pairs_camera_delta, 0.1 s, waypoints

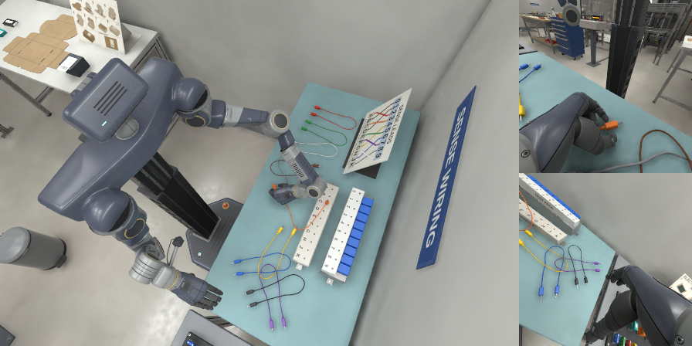R -183 379 945, 12 43 89, 89 35 -28, 96, tips 15 -12 123, 21 106 124, 4 106 125, -13 107 122, -28 104 102. L 77 70 1308, -22 -15 96, 86 -49 12, 15, tips 17 -25 125, 16 -67 125, 7 -43 74, -10 -40 66, -21 -39 60. Base. Camera 1222, -12 -43 -89

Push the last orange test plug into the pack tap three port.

R: position x=+1 y=+0 z=+0 | L: position x=+1 y=+0 z=+3 rotation rx=-0.7 ry=+0.0 rz=-0.4 grip=-9 thumb thumb_x=-1 thumb_y=-9 thumb_z=-2 index index_x=+1 index_y=+7 index_z=-1 middle middle_x=+0 middle_y=+0 middle_z=-1 ring ring_x=+0 ring_y=+0 ring_z=-1 little little_x=+0 little_y=+0 little_z=-1 | base forward=+0 left=+0 turn_left=+0.0
